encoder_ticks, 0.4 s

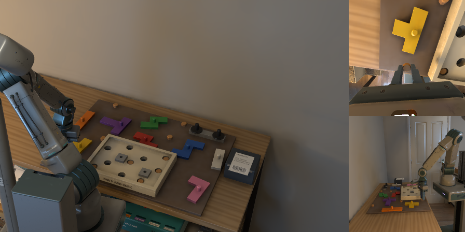R joints -73 38 -53 130 52 38 -25, 393 181 72, 0 0 -100, 11 -99 0, 22. Torso joints 539. Base. Camera -980 -472 1363, 79 13 -59, 21 -98 6
1215,2477,1440,3523,2643,2484,1760,22,539,0,0,2048

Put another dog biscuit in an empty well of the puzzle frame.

1341,2428,1408,3580,2614,2463,1605,18,539,0,0,2048
